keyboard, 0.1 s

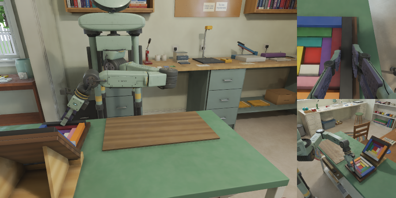R -393 397 733, -59 80 -5, -9 -1 100, 24. Camera 450, 0 37 93, 100 1 0

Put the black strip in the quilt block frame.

> x6
